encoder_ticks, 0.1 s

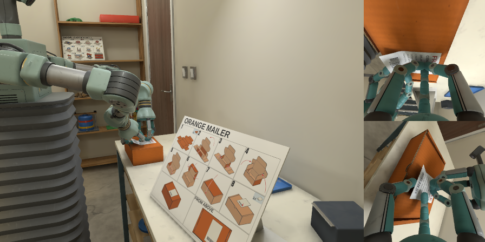R joints 80 22 -118 115 21 -41 133, 447 84 103, 35 69 -63, 85 5 53, 31, tips 0 -27 147, 19 11 147, -19 11 146. L joints 80 35 -99 95 -111 72 77, 505 107 90, -1 -29 -96, 79 59 -19, 0, tips 0 7 143, 6 -3 144, -5 -2 146. Torso joints 447. Base. Camera 355 -1090 451, 25 94 -23, 96 -27 -2
2956,2301,703,3362,2287,1581,3564,31,0,-27,147,19,11,147,-19,11,146,2953,2442,921,3129,786,2867,2923,0,0,7,143,6,-3,144,-5,-2,146,447,0,0,2048

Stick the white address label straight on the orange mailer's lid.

2952,2306,703,3384,2290,1565,3571,32,0,-28,147,19,11,147,-19,11,146,2942,2438,919,3119,785,2860,2920,0,0,1,140,-7,5,137,11,6,135,447,0,0,2048
